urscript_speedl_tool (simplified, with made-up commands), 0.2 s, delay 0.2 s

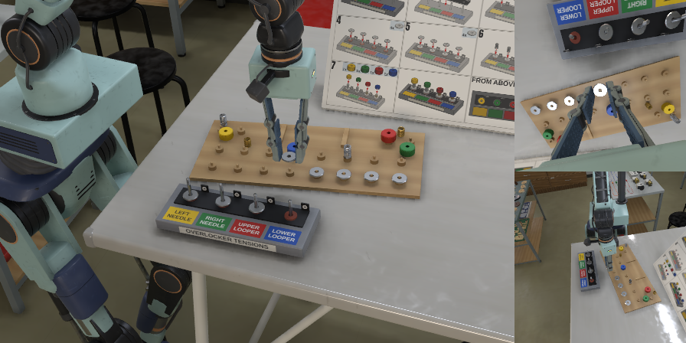R -10 782 1015, 0 100 0, -97 0 24, 26. Base. Camera 870, -5 63 77, 100 8 0

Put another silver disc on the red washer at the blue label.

speedl(in_tool([0.171, -0.047, -0.012, 0.01, 0.01, 0.18]), a=5)
rq_move(218)
set_base([0.000, 0.000, 0.00])
